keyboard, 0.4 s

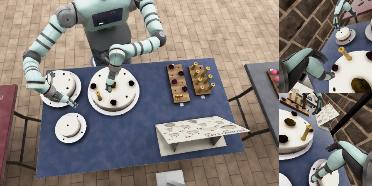R -339 923 340, 7 99 11, 85 -1 -53, 81, tips 13 -10 103, 18 89 104, 3 90 105. L -116 892 424, -3 100 0, 26 1 97, 40, tips 13 -13 105, 18 -65 105, 4 -66 105. Base. Camera 1117, 4 92 39, 100 -5 0

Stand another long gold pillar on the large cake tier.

L> d89 f9 w28 q10
